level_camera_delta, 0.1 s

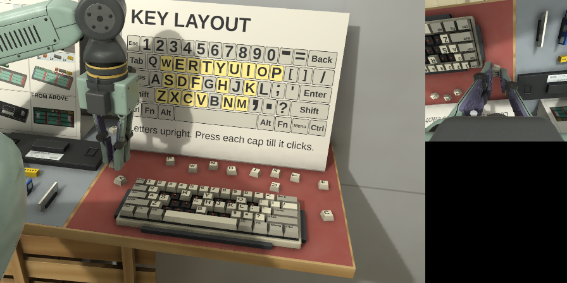R -156 404 636, 0 100 0, -97 0 25, 14. Camera 474, 2 50 86, 100 -4 0

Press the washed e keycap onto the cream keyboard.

R548500479500495500486
